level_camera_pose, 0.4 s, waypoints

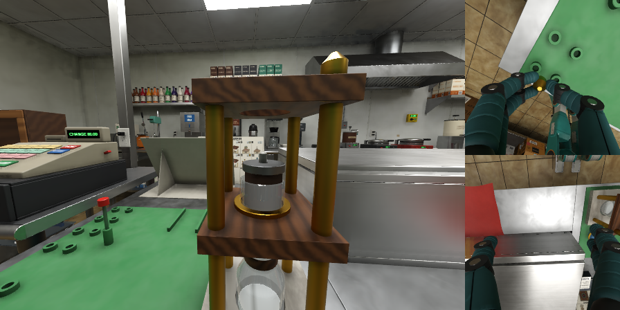R 342 -82 149, 0 100 0, -100 0 8, 126, tips 0 -75 146, 12 74 147, -12 74 147. L -429 198 177, 0 100 1, 91 0 42, 8, tips 0 12 143, 12 -13 145, -12 -13 146. Base. Head 5 7. Camera 278, 0 13 99, 100 0 0
R586479287500600500400500508126t500500500i500500500m500500500 L393549294500600501591500542008t500500500i500500500m500500500 B500500500 E500500

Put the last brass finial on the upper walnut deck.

L422521292501600500594499535000t500479489i500519492m500519492
